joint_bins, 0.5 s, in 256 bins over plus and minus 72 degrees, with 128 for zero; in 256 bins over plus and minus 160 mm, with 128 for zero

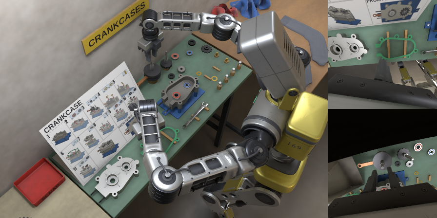R joints 98 4 -95 34 98 -94 41, 605 -96 166, 0 0 -100, -19 -98 0, 28. L joints 113 57 -113 112 100 -82 23, 408 246 131, 0 0 -100, -49 -87 0, 0. Torso joints 382. Base. Camera 40 769 1282, 28 -48 -83, -87 -50 0

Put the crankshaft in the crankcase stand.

120 130 128 132 124 135 130 66 128 128 128 128 128 128 128 0 128 128 128 128
